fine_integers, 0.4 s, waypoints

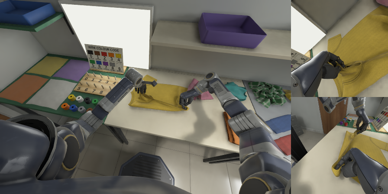R 482 -164 801, -53 0 -85, 1 100 0, 0, tips 2 55 116, 20 37 117, 7 46 63, -10 43 56, -22 42 51. L 536 127 816, -19 1 -98, -98 4 19, 0, tips 16 -58 117, 29 -53 124, 4 -58 126, -12 -51 121, -28 -54 109. Base. Head 11 55. Camera 105 14 1411, 56 11 -82, 20 -98 0
48239,-16438,80090,-101,-25821,22,0,186,5470,11594,1955,3736,11734,673,4617,6272,-995,4260,5583,-2203,4158,5079,53642,12689,81628,20799,-21696,-2120,0,1597,-5764,11706,2924,-5317,12405,432,-5845,12564,-1233,-5117,12134,-2801,-5387,10885,0,0,0,1969,9578

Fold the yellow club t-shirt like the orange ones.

48722,-16653,79562,-100,-25345,-32,0,1899,7739,10279,2350,1995,10331,681,4458,6339,-1018,4180,5621,-2154,4196,5140,54947,12666,79365,21086,-21178,-2174,0,2027,-7792,10279,1950,-3618,11535,455,-4581,11945,-1234,-5157,12136,-2794,-5383,10886,1,10,5,1969,9577
